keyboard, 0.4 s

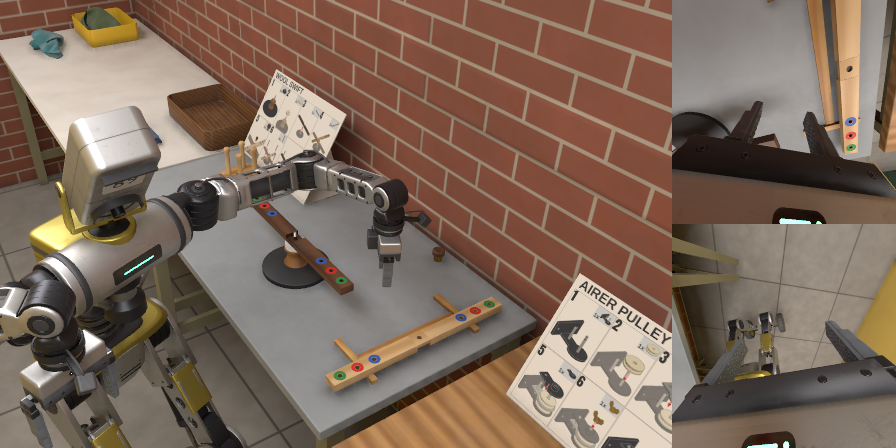R -379 808 682, 0 100 0, -58 0 -81, 110. L 122 958 1224, -1 100 0, 5 0 -100, 58. Base. Camera 1093, 1 56 83, 100 -1 0

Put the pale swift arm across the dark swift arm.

L> d67 f14 s59 q18
